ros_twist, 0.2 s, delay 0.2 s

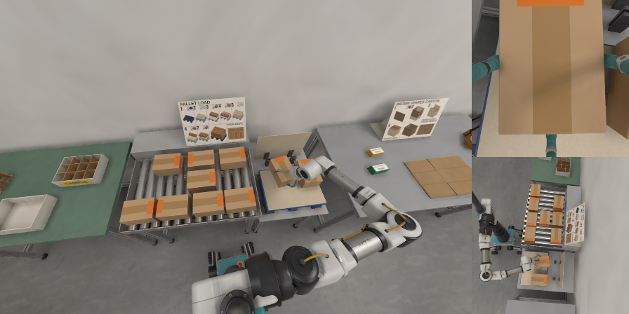R 506 -440 68, 40 4 -92, -39 -90 -21, 121, tips 0 -70 199, 63 37 200, -50 31 200. Base. Head -12 57. Camera 78 -27 1066, 53 -11 -84, -21 -98 -1

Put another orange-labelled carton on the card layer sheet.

twist: {linear: {x: -0.005, y: -0.036, z: -0.087}, angular: {x: 0.03, y: 0.01, z: -0.10}}
gripper: {position: 0.107}
thumb: {thumb_x: 0.000, thumb_y: 0.000, thumb_z: 0.000}
index: {index_x: 0.000, index_y: 0.000, index_z: 0.000}
middle: {middle_x: 0.000, middle_y: 0.000, middle_z: 0.000}
cmd_vel: {linear: {x: 0.000, y: 0.000}, angular: {z: 0.00}}
head: {pan: 0.00, tilt: 0.00}
